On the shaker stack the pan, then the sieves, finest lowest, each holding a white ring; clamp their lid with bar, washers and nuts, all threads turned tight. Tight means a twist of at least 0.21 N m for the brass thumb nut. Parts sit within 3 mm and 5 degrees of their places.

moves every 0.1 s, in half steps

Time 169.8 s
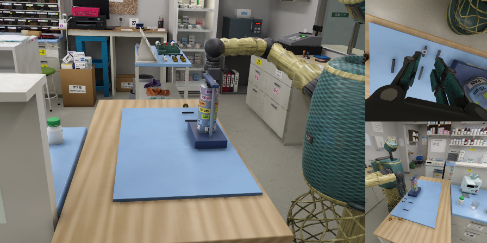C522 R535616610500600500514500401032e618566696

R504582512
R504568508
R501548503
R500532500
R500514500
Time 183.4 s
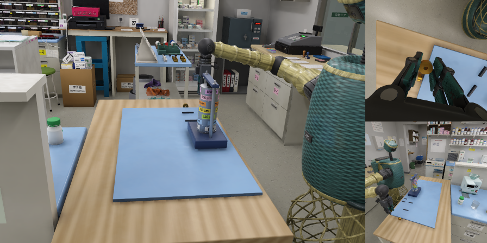C522 R530618660499600500513501401027e640590701

R503416429
R504422422
R504424420
R504428422
R504430422
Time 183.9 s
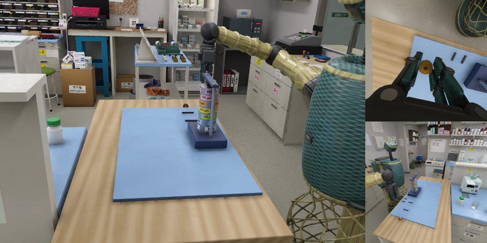C522 R531597640500600501513501401027e630576699

R504434422
R504438420e461448485
R503444418e458444482
R501448411
R504450403
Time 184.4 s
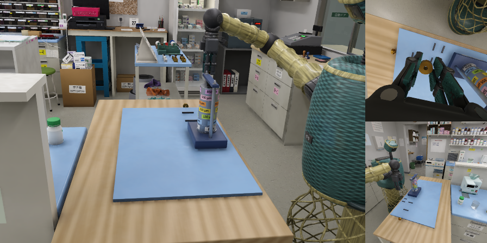C522 R532582617500600501513501401027e619559695

R506454400
R504460399
R503466401
R502468403
R504466403e456440458
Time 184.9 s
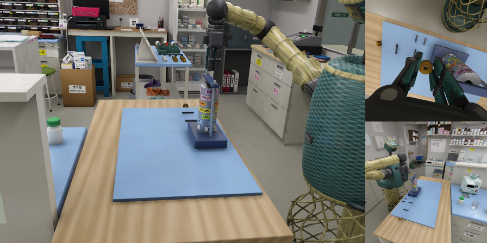C522 R533572591500600501513501401027e607540684

R504470414
R503476430
R501482451
R502488467
R500494483
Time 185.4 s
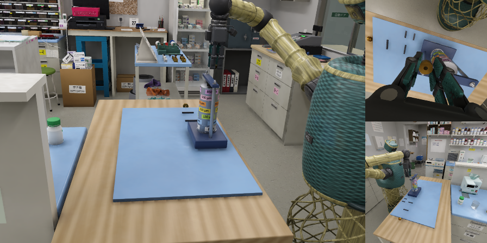C522 R534567577500600501513501401027e599529676

hold
hold
hold
R488498498
R476496495
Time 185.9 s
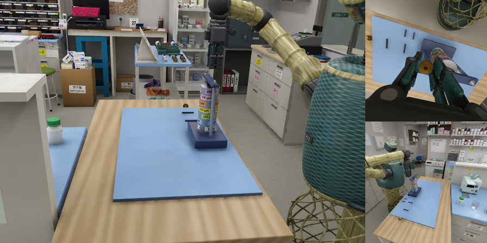C522 R532566576500600501513501401027e599528675

R466496494
R465500496
R475506497
R488510498
R496508499
